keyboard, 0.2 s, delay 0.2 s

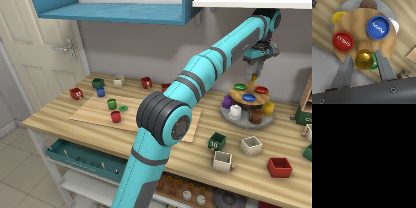R 383 442 820, 0 100 0, -89 0 -46, 41. Camera 641, -3 57 82, 100 6 0

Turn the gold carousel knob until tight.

> q23
